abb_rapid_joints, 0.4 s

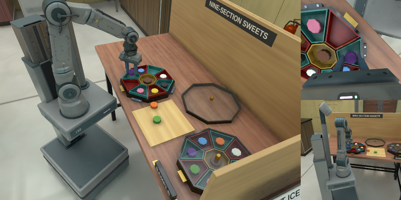R joints -64 1 4 124 0 55 139, 191 328 62, -1 0 -100, -94 -33 0, 39. Torso joints 325. Base. Camera 914 -368 790, -46 56 -69, 75 66 3
MoveAbsJ [-64.4,1.0,3.7,123.8,0.4,55.1,138.6], vmax, fine, tool0;
g_MoveTo 39.2;
Set_torso [325.3];
Set_base [0.0,0.0,0.0];

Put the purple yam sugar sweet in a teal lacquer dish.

MoveAbsJ [-64.2,3.5,3.9,126.3,0.2,50.2,138.7], vmax, fine, tool0;
g_MoveTo 38.2;
Set_base [0.1,0.0,0.0];
